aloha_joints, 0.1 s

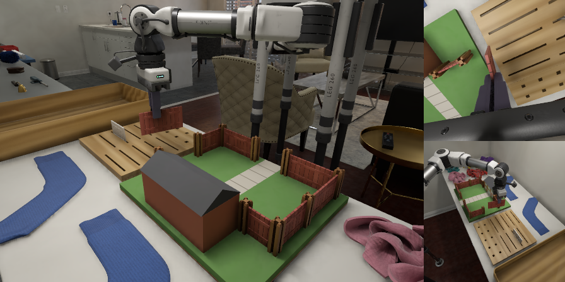R joints -42 98 87 102 82 91 -43, 738 -81 163, 1 0 -100, -30 -95 0, 3. Torso joints 602. Base. Camera 1141 483 406, -67 -60 -43, -67 74 0
[-0.740, 1.713, 1.525, 1.783, 1.426, 1.582, -0.745, 0.03, 0.602, 0.000, 0.000, 0.000]

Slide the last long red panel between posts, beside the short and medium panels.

[-0.808, 1.714, 1.510, 1.804, 1.419, 1.601, -0.857, 0.00, 0.603, 0.000, 0.000, 0.000]
